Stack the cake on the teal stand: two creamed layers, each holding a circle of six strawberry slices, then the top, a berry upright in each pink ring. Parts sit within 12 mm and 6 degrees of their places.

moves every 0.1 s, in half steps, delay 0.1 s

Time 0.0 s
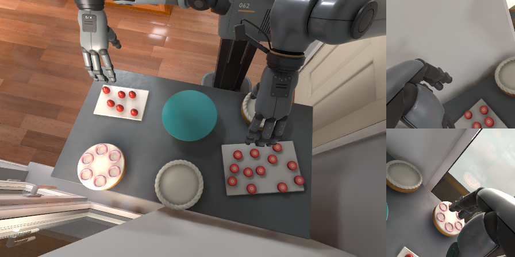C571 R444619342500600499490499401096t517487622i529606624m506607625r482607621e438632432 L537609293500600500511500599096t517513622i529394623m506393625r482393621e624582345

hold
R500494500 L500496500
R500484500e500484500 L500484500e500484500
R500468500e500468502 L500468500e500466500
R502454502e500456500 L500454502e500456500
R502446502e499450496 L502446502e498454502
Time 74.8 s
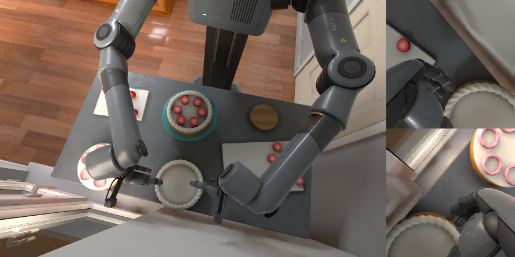C571 R467668260573567486434574513063t517507623i527586625m506587625r484587621e445616356 L508668254428568515434426515065t517494623i527413625m506413625r484413621e588601313

hold
R500500502
hold
hold
hold
hold
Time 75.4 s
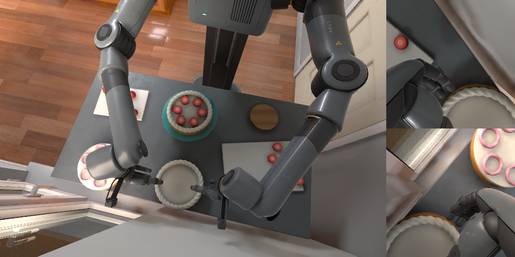C571 R467669260573567486434574513063t517507623i527586625m506587625r484587621e445616356 L509669253427567514434426512065t517494623i527413625m506413625r484413621e587602313

R500498498
hold
hold
hold
R502524502 L498524500
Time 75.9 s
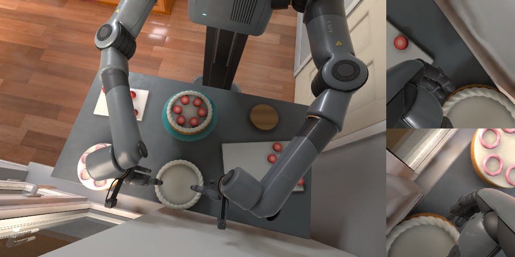C571 R467668260573567486434574513063t517507623i527586625m506587625r484587621e445616356 L509669253427567514434426512065t517494623i527413625m506413625r484413621e588602313

R502550502 L496550503
R500568502 L496568503
R500570500 L498570500
R502564500 L498562500
R502548500 L500548502
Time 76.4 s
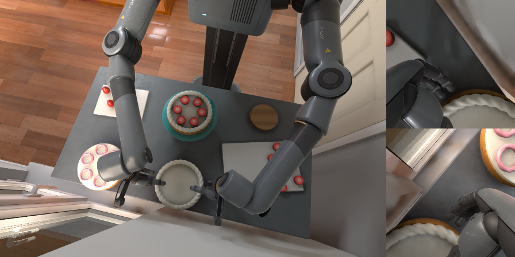C571 R467685260573567486435574513063t517507623i527586625m506587625r484587621e450622355 L508685253427567514434426512065t517494623i527413625m506413625r484413621e583611314

R502530502498500500500 L498532502
R504516501 L496516501
R502508500 L496508503
hold
hold
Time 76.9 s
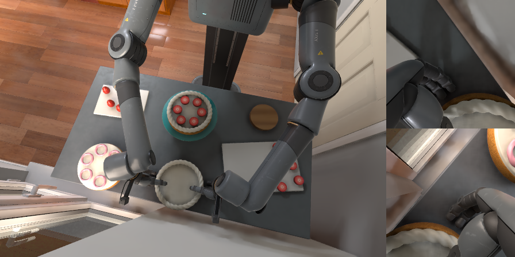C571 R468689260573567485434574512062t517507623i527586625m506585624r484587621e452624355 L507689253427567514434426513063t517494623i527414625m506414624r484413621e581613315

Rm500503500 L500506500m500498500
Rt500505500i500499499m500498500r500497500 L498506500t500496500i500502500m500502500r500502500
R510504497t500507500i500496499m500495500r500495500 L490502501t500494500i500504500m500505500r500505500
R520502495i500496500r500495500 L482500502500502502500
R522500495t500505500i499494500m500495500r500495500 L480500503t500495500i500504500m500505500r500505500
R518500498t500504500i499495500m500495500r500495500 L482500504t500495500i500504500m500505500r500505500
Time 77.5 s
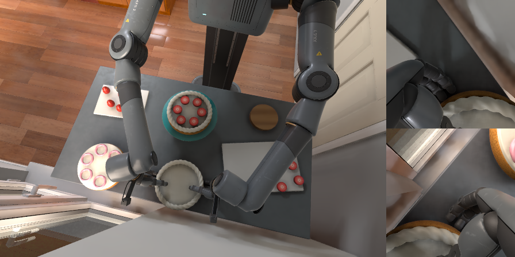C571 R470689259573567486434574513052t517513623i527582624m506580624r484582621e453624354 L505689254427567515434426513054t517489623i527417625m506419624r484417621e580613315

R514500498t500504500i500495500m500495500r500495500 L486500504i500505500m500505500r500505500
R510502499t500503500i500495500m500495500r500495500 L492500503t500496500i500505500m500505500r500505500
Rt500504500i500501500m500495500r500501500 L496500501t500496500i500501500m500505500r500500499
Rm500501500 Lt500496500m500505500r500499500
Rt500504500i500502500m500502500 Lt500496500i500499500m500501500r500498500
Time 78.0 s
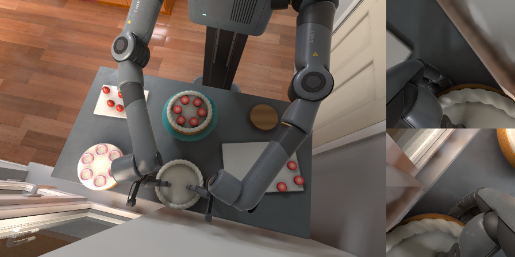C571 R473690259573567485434574513042t517517623i526577625m506574624r485577621e454624354 L502690254427567515434426513043t517483623i526422625m506425625r485422621e578614315

Rt500504500 L500498502t500496500m500499500
hold
Rt500504500 Lt500497501
Rt500501500i500498500m500499500 Lt500497500
Rt500505499i500496500m500498500r500499500 Lt500499500
R500496502t500506499i500496500 L500496502t500498499i500503499m500502499r500501500
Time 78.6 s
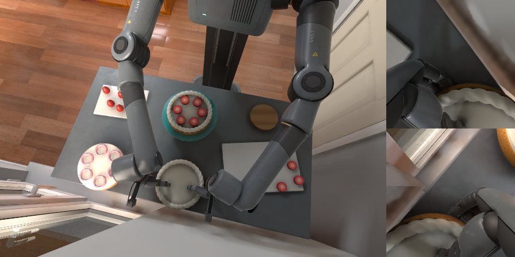C571 R473690259573567485435575512039t517522624i526579625m506576625r484580621e454624354 L502690254427567514435426513039t517478624i527420625m506424625r484420621e578614315

R499478506t500507499i500496500m500497500e478490505 L499478506t500494499i500505499m500504499
R500456512500498500500i500496500m500497499 L500454512500498500500
R502438530500496500500t501505499i500495499m500496499r500499500 L501436534500496500500r500502500
R503430548500492500500 L504428558500492500500t501495499i500504500m500504499
R502428558500490500500r500498500 L504426570500490500500
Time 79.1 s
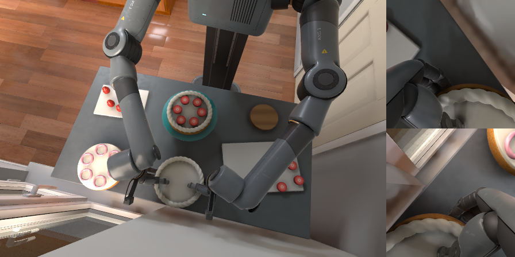C571 R473680263573567487434575511034t517525623i526577624m506575625r485579621e442622360 L502680259427567513434425512035t517475623i526422624m506426625r485421621e588605313

R504432562502488500500r500499500 L504432576500490498500r500502500e555440501
R507438566502488500500 L505438580502490498500e547444506
R509444569500488500500 L507444582502490500500r500502499e544452508
R512450573500486500500 L510448585502490500500e540456511
R515454577502486500500e459486542 L512454591502488500500e540458515
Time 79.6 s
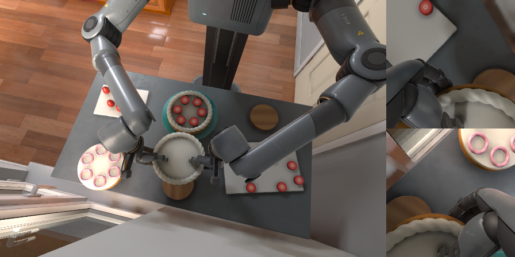C571 R474663281574567494434575504033t517526623i526576624m506574624r485579621e428620372 L504663280426567505433426505032t517474623i526423624m506426625r485423621e602590315

R517458578502488500500e462484544 L515460595500488500500i500504500m500504500r500501500
R519464580502488500500 L517464597500490500500
R521468580500486500500 L517466595502490498500
R521468582500486500500 L515468595502490498500t500496500m500503499r500501500
R521470582502488500500 L515470597502490500500
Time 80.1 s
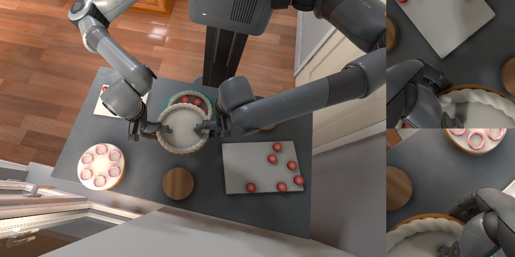C571 R479653303574567502433574496033t517526623i526576624m506574624r485579621e418617385 L509653305426567496433426498031t517474623i526424625m506428625r485423621e611581319

R521478580502488500500 L515476595502488500500
R520504570500488500500 L514504585502488500500
R518532556500488500500 L511532569502490498500e490494497
R510546531502490500500 L505548540502494498500
R503546508 L500546514
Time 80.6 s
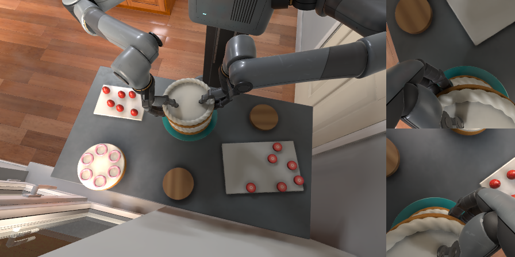C571 R483654322574567510434574490033t517526623i526576624m506574624r485579621e414618395 L513654327426567489434425491031t517473623i526424625m506428625r485423621e612579320

R502528498 L498530502502498500500
hold
R502500502
hold
R502502500 L500502500
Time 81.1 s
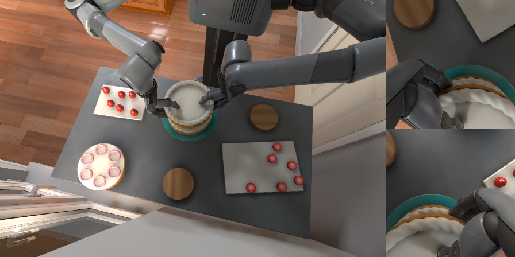C571 R483660322574567511434575490032t517526623i526576624m506574624r485579621e414619395 L513659328426566489434425489031t517473623i526424625m506428625r485423621e611581320

R504510499 L502512498
R506520499 L504522499
R506524501 L504524501
R506520501 L504522501
R504512501
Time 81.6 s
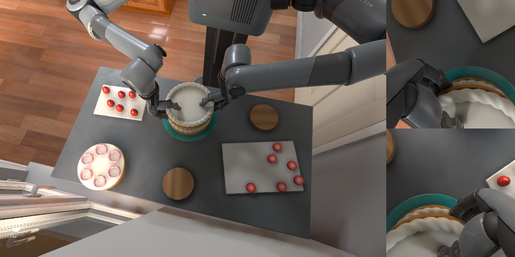C571 R484664322574567511434575490032t517526623i526576624m506574624r485579621e415622395 L514664328426566489434425489031t517473623i526424625m506428625r485423621e611583319

L500504500500500498500
R500500500
hold
Rt500502500i500497500r500499500
R496496501t500501500i500499500m500499500
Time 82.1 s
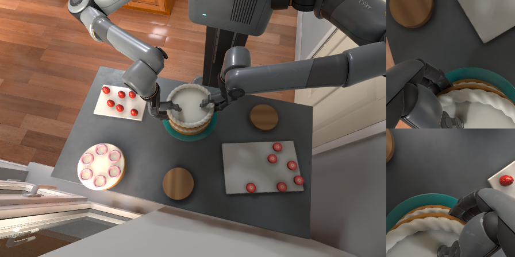C571 R484665322574567511434575490032t517526623i526577624m506574624r485578621e415622395 L514665328426567488434425490031t517473623i526424625m506428625r485423621e611583319

R492494499t500499500i500501500m500501500r500501500
R488494498t500499500i500501500m500502500r500502500
R484494498t500498500i500502500m500502500r500503500
R484498498t500497500i500502500m500502500r500503500
R486500498t500495500i500504500m500504500r500505500
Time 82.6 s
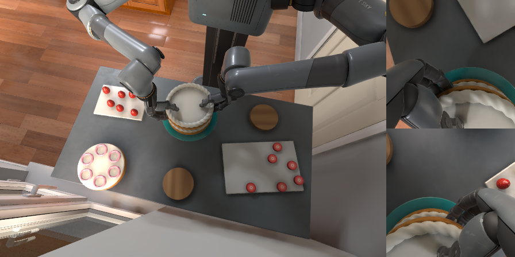C571 R481664321574567511434575490038t517524623i527579624m506578625r484581621e414621397 L514665328426567488434425490031t516474623i526425625m506428625r485423621e611583319

R490502499t500496500i500504500m500503499r500503500
R490502499i500502500r500501500 Lt502494499i500504500m500505499
R490500499i500499500r500497500 Lt501494498m500504499
R492498499t500496500i500497500m500499500r500496500 Li500504500
R496500499t500495500 Lt500495499m500504499
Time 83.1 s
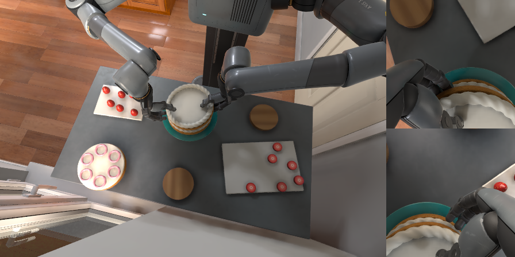C571 R478664321574567511434574490044t517520623i527581624m506580624r484582621e414620398 L514665328427567489434426490027t517471623i526427625m506429625r485424621e611583319

R498500500t500495501
Rt500496501 Li500503499
hold
Lt500497499i500502499m500503499
R504498499 L504496501t500499500i500500501m500501500
R506496501 L510494503t500501500i500499501m500499500r500499500
R506496501 L514494502t500501500i500498500m500498500r500498500
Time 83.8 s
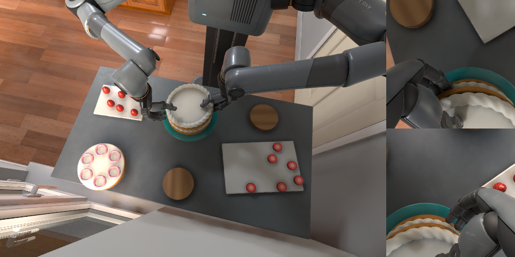C571 R479664321574567511434574490049t517514624i527580624m506580624r484580621e414620397 L515664328427567489434426489027t517472623i526427625m506429625r485424621e612583319

L517496504t500502500i500498500m500498500r500497500
L515498504t500503500i500497500m500498500r500497500
L512500502t500505500i500496500m500497499r500496500
L510502503i500496500m500497499r500498500
L510504503i500498500r500501500
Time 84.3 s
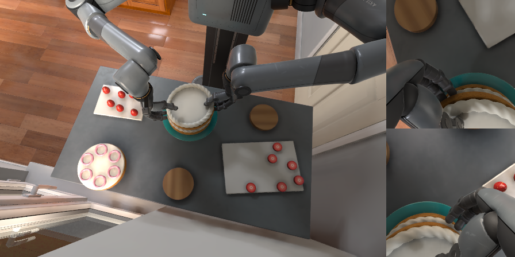C571 R479664321573567511434574490049t517514624i527580624m506580624r484580621e414620397 L519664329427567489434426489037t517476623i526423625m506423625r484420621e615582321

R498500500 L510502501i500501500r500503500
R494498501 L512496500t500503501i500503500m500501500r500504500
R490486499 L512482502t500504501m500502500r500503500
R488472498 L510468503r500502500
R490452499e494472499 L506450501t500502500
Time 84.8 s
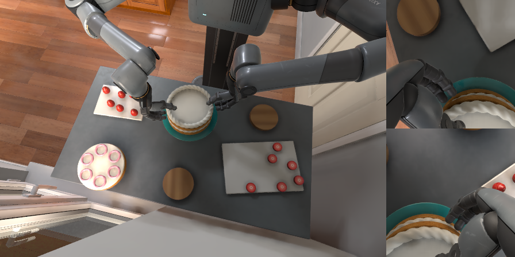C571 R478662321574567511434574490049t517514624i527580624m506580624r484580621e413619398 L522662329427567489434426489040t516480624i526424625m506423625r485423621e620581323

R490438497 L504440501t500502500
R474440487 L502454502
R452456476 L500478500
R431472467 L498488498
R418484461 L500490498
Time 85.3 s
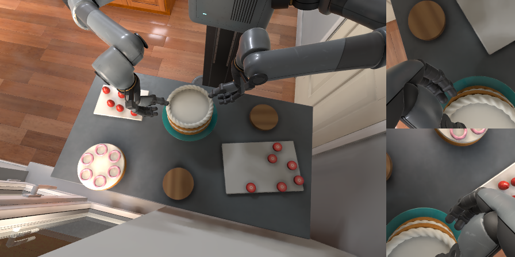C571 R471649318573567511434574490049t517514624i527580624m506580624r484580621e412612397 L523651329427567489434426490041t516482624i526424625m506424625r485424621e622577326

R414494459 L500490500
R414498461 L500490500
R418502463 L500492500
R420504462 L500492500
R433504467 L500492500
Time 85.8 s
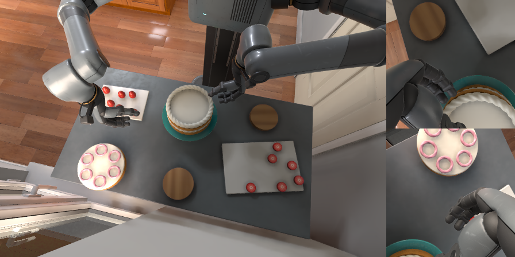C571 R446647307574567512434575490049t517514624i527580624m506580624r484580621e413611393 L523648329427567489434426489042t516482624i526424625m506424625r485424621e623576327

R448504477 L500494500
R472502488 L500496500
hold
hold
hold
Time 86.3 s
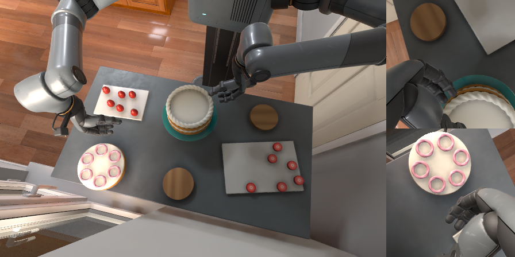C571 R437647302574567511434574489049t517514624i527580624m506580624r484580621e414610391 L522647329427567489434426489042t516482624i526424625m506424625r485424621e623575327

hold
Lt500503501i500496501m500504498r500501500
Lt500513501i501486501m500519487r501513496
Lt500523500i502478500m500527472r502532476
Lt501526498i502479499m500526457r502534457
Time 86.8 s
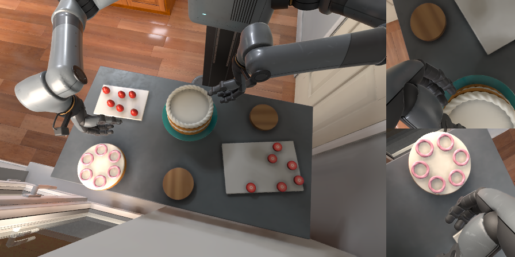C571 R437648302574567511434574490049t517514624i527580624m506580624r484580621e414610391 L522647329427567489434426489050t516493625i527411626m506442612r486438615e623575327

Lt501520497i502485498m500514468r501521457
Li501492498m500505482r500507472
Lt500504499m500502493r500500486
Lm500500495r500500493
L504502497498502498500t500498501i500502501
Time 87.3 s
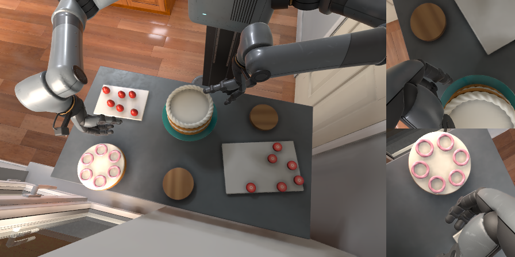C571 R437648302574567511434574490049t517514624i527580624m506580624r484580621e414610391 L522647329427567489434426489070t517513622i529397624m506457578r487460569e623575327

L524510483497512490500t500492502i499508501
L544518466494522485500t500487502i499511501
R500500500 L554524454491526481500i499511500e523498517
L558528452491528477500t499488500i499509499
L558526452491528477500t499490499i499509499
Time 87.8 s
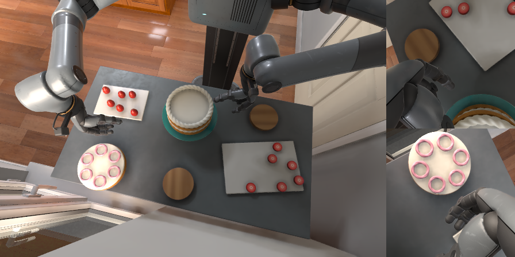C571 R437648302573567511434574490049t517514624i527580624m506580624r484580621e414611391 L534653320436577497424436508049t517499624i527411625m506456575r487460567e627576330

L558526454491528477500t500490500i500503500
L556528454489528477500t500496500i499505500
L556530454489528477500i500502500
L556532454491528477500t500497500i499506500m500500498r500500498
L554532454491530477500t500498500i500501500m500500499r500499500
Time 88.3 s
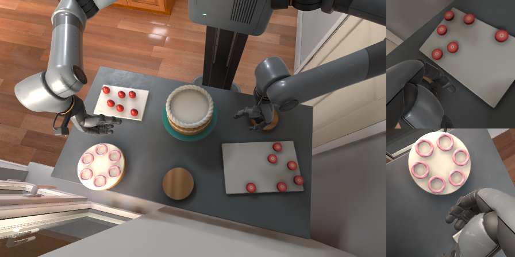C571 R437648302574567511434574490049t517514624i527580624m506580624r484580621e414611391 L548660309452587504418453532038t517491624i527417625m506456575r487460567e631577332

L555534456489530477500i500504500r500500499
L555536456489528477500t500501500i500499500m500500501r500500501e502500502
L553536456491528477500t500500499
L551536459491528477500t500500499
L551540459489528477500t500499500
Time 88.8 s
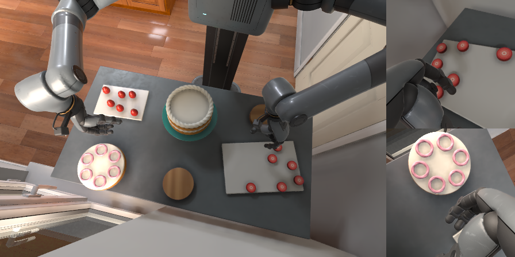C571 R437648302573567511434574490049t517514624i527580624m506580624r484580621e414610391 L565671295476597507424476560035t517489623i527419625m506456575r487460567e632579333

L551540459489528479500
L553540458491528479500
L551542461491528477500
L540546470489524481500
L527546478492520485500
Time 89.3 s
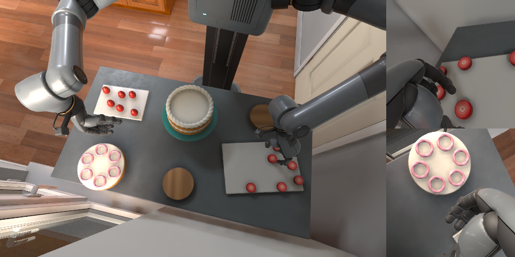C571 R437648302573567511434574490049t517514624i527580624m506580624r484580621e414610391 L579683284496600502440496580035t517489624i527419625m506456575r487460567e633582332

L513526488495512491500
L504508497
hold
hold
hold
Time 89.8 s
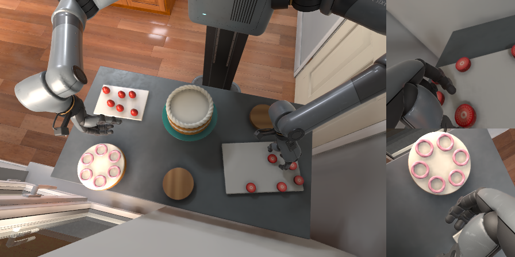C571 R437648302573567511434574490049t517514624i527580624m506580624r484580621e414610391 L581687283500600500444501583035t517489624i527419625m506456575r487460567e632584331

hold
L500512500t500496500i500505500
L498524502
L498528502t500496500i500505500
L500522500t500496500i500505500
L502512500i500505500
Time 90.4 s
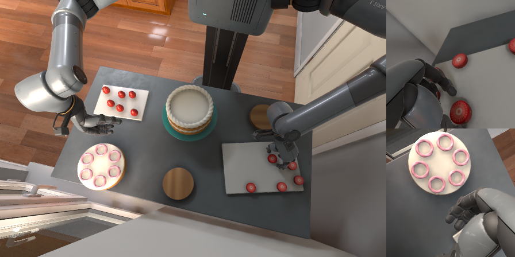C571 R437648302573567511434574490049t517514624i527580624m506580624r484580621e414610391 L581692283500600500444500583029t517485624i526424625m506456575r487460567e630586329

Lt500496500i500505500
Lt500496500i500505500
Lt500496500i500505500
Lt500496500i500505500
Lt500499500i500503500
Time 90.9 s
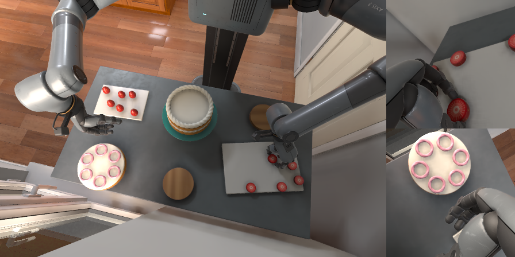C571 R437648302574567511434574490049t517514624i527580624m506580624r484580621e414610391 L581693283500600500444501583020t517480624i526431625m506456575r487460567e630587329

L500496500t500496499i500504499m500500499r500500499
L500474500500502500500t500493499i499506498m500500497r500500497e507482509
L498448500500506500500e519468522
L494420503500516500500t501492499i499507498m500500497r500500497e531460538
L487404508500524500500m500500497r500500497e537458549
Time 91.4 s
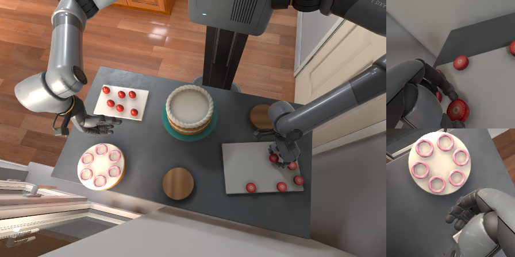C571 R437648302574567511434574490049t517514624i527580624m506580624r484580621e414610391 L581685283500600500447500585018t516478624i525433625m506456572r487460564e634581334

L468406518502528500500m500500497r500500497e528464543
L446420532502528500500m500500497r500500497e511472525
L427442540500528500500
L413460546500528500500t502494499m500500497r500499498
L408472551500528500500
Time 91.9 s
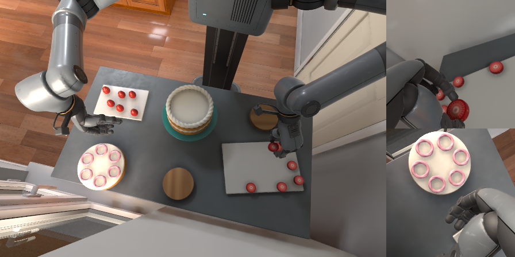C571 R437648302573567511434574490049t517514624i527580624m506580624r484580621e414611391 L568663291500600499471501596016t516477623i525433624m506456568r487460560e635574338

L406478553502528502500
L406478553502528502500
L406480553500528500500e436482458
L406484551500528500500
L404486551500528500500t501495499m500500499r500499499
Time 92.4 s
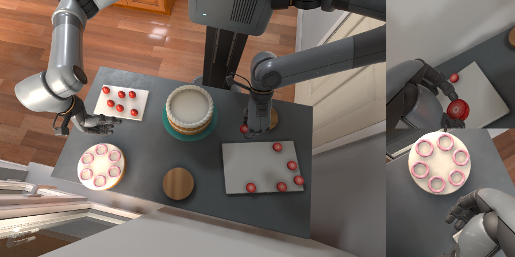C571 R437647302573567511434574490049t517514624i527580624m506580624r484580621e414611391 L545658304500600500494500600016t517477623i525434624m506456566r487459559e624571329

L404488553500528502500
L406490553500530502500
L406494553500530502500
L405496555500528502500e410496480
L405498555500528500500
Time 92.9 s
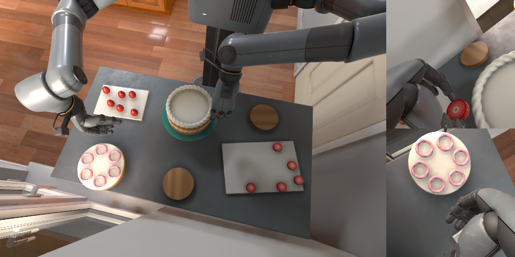C571 R437648302573567511434574490049t517514624i527580624m506580624r484580621e414611391 L516655320500600500524500597016t517477623i525434624m506456565r487458558e597569319

L404498553500528500500
L408502551502528502500
L416506548502526502500
L442518536500520502500
L467524521500512502500
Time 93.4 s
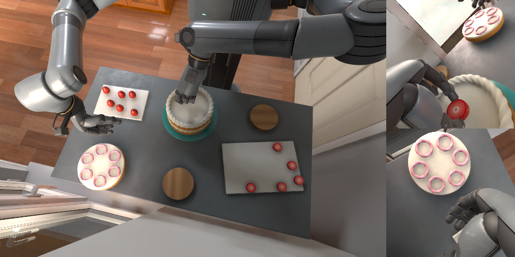C571 R437648302573567511434574490049t517514624i527580624m506580624r484580621e414611391 L492656334501600500548500588015t517477623i525434624m506456565r487458558e575572318

L487518508
hold
hold
hold
L502510498
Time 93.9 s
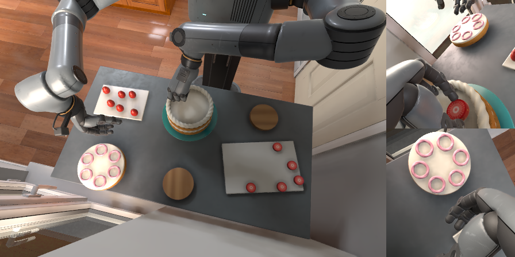C571 R437648302573567511434574490049t517514624i527580624m506580624r484580621e414611391 L489659336500600500551500586015t517477623i525434624m506456565r487458558e573573318

L501518496
L502520498
L502514500
L500508500
L500502500
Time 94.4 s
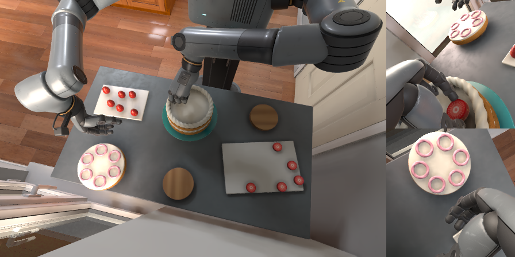C571 R437648302574567511434574490049t517514624i527580624m506580624r484580621e414611391 L489663335500600500551500586015t517477623i525434624m506456565r487458558e572576317

hold
hold
L500502500t500496499i499504499
L500506500t500499500i500501500
L500506500t500501500i500499500
Lt500501500i500499500
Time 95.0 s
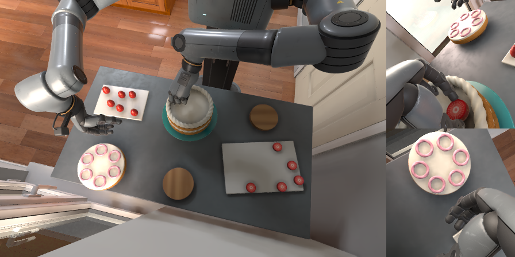C571 R437648302574567511434574490049t517514624i527580624m506580624r484580621e414611391 L489664335500600500551500586016t516477623i525434624m506456565r487458558e572576317

L500498500t500502500i500498500
L500494500t500503500i500498500
L500486500t501506500i501493500m500500502r500501501
L502472502t500510500i501488500m500501505r500501504
L504450499500492500500t500508500m500500506r500501505
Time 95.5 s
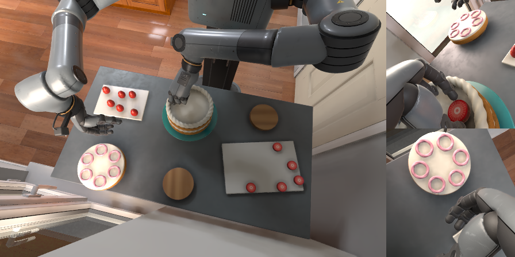C571 R437648302574567511434574490049t517514624i527580624m506580624r484580621e414611391 L489662335500600500551500586024t517482623i526428625m506456566r487458558e573574317

L512434496500484500500i501493500m500500506r500501506
L542442484500478500500m500500505r500501505
L575466470500474500500
L594494461500472498500m500500502
L601516458500470498500r500500501
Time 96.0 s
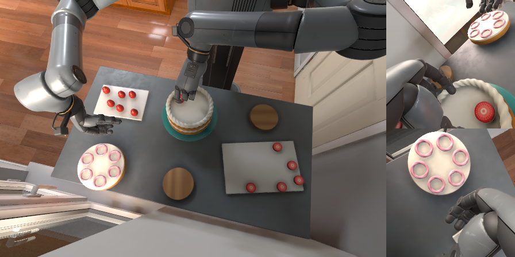C571 R436648302574567511434574490049t517514624i527580624m506580624r484580621e414611391 L500649331499600500534500594034t516489623i527419625m506457574r487460566e587568319

L601528460500470500500
L600530460500470500500e576504512
L600530460500470498500
L598530462500470498500
L598534462500470498500
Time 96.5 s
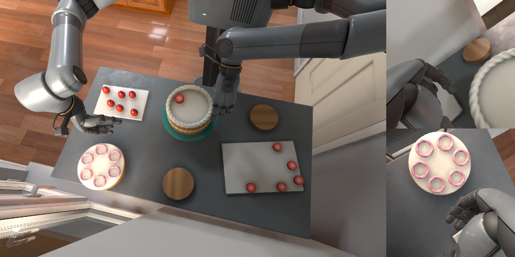C571 R437648302574567511434574490049t517514624i527580624m506580624r484580621e414610391 L528657320500600500507500600035t516489623i527419625m506456575r487460567e609570322

L598536460500470498500
L596538461500470498500
L594540463500470498500
L594542463500472500500
L594544463500472500500
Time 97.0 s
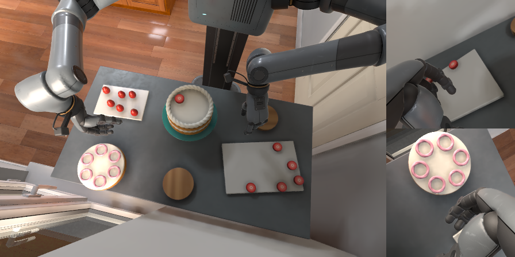C571 R437648302574567511434574490049t517514624i527580624m506580624r484580621e414610391 L554667309500600500478500598035t516489623i527419625m506456575r487460567e628575331

L594546463500470498500e543512531
L592546463498470498500e532510526
L592546463498470498500
L586546466500472498500
L567546473500478500500
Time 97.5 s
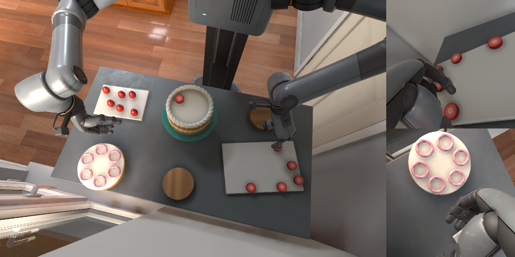C571 R437648302574567511434574490049t517514624i527580624m506580624r484580621e414611391 L580680298500600500452500588035t516489623i527419625m506456575r487460567e638579338

L546542482500484500500
L521526491500490500500
L506508497
hold
hold
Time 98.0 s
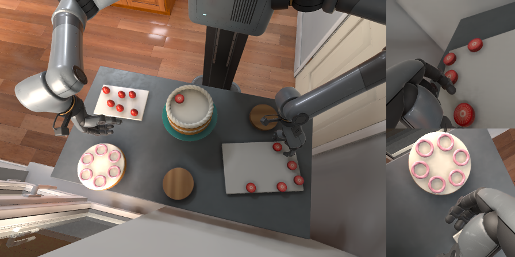C571 R437648302573567511434574490049t517514624i527580624m506580624r484580621e414611391 L588687295500600500443500582035t516489623i527419625m506456575r487460567e638582338

hold
hold
L500512500t500495500i499505500
L502524500
L502528500t500495500i499505500
